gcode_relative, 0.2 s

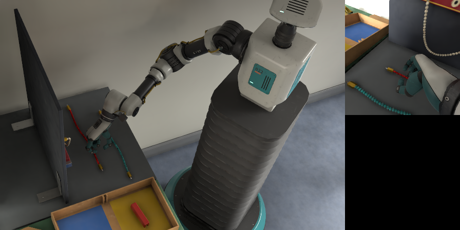R 437 -428 41, 17 36 -92, 90 -44 0, 14, tips 17 26 106, 17 68 108, 6 43 74, -10 40 66, -21 39 60. Base. Camera 1317 264 1681, -58 -27 -77, -56 82 13

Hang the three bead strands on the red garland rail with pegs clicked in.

G91 G1 X9.6 Y6.4 Z-4.4 A0.0 B0.0 C0.0 S14.8
